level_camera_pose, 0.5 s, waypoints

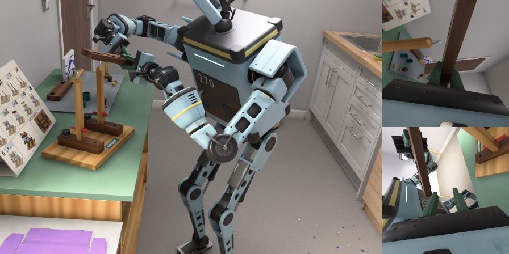R -226 498 1530, 57 46 -68, -64 77 -1, 36. L -213 436 1366, -79 -4 62, 22 -95 22, 20. Base. Camera 765, 4 45 89, 100 -8 0
R444624633557546432436577499036 L447609591421496562522405522020 B500500500

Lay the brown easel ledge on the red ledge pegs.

R433637654531588463413542526036 L423605575405500531501400500001
